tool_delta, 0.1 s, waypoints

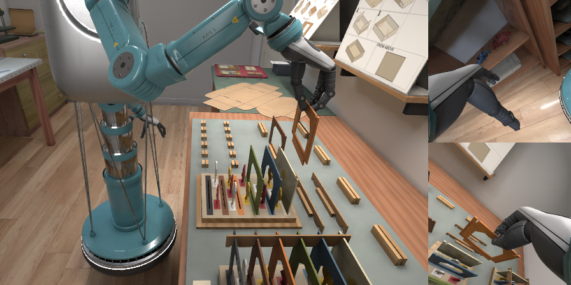R 203 196 529, 8 100 -4, 100 -8 -4, 0, tips 15 40 124, 21 55 125, 4 55 126. L -305 735 1356, -1 100 0, -97 -1 -22, 96, tips 15 12 123, 21 -106 124, 4 -106 125. Base. Camera 1317, 3 49 87, 100 -5 0

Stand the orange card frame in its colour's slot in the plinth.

R505423505500499491501t501504498i500498499m500499499 L500501499501500500500 B500500500
